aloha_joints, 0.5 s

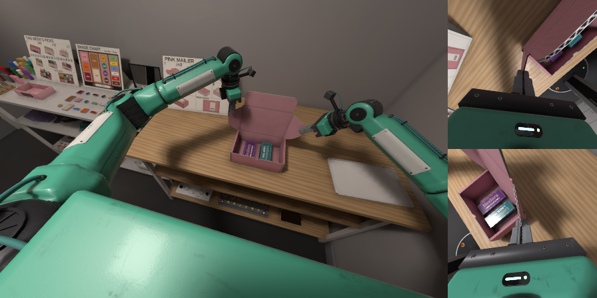R joints 58 45 -55 98 81 -67 -18, 666 -179 172, 30 53 -79, 86 -50 -1, 2. L joints 74 27 -66 84 75 -99 -8, 675 130 205, 4 -9 -100, -86 -51 1, 2. Torso joints 654. Base. Camera 128 19 638, 60 17 -79, 27 -96 0
[1.300, 0.476, -1.144, 1.458, 1.313, -1.736, -0.134, 0.02, 1.007, 0.792, -0.966, 1.704, 1.405, -1.164, -0.307, 0.02, 0.654, 0.000, 0.000, 0.000]

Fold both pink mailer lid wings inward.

[1.278, 0.425, -1.139, 1.533, 1.226, -1.796, 0.744, 0.00, 0.992, 0.682, -1.048, 1.977, 0.735, -1.415, 0.819, 0.00, 0.653, 0.000, 0.000, 0.000]
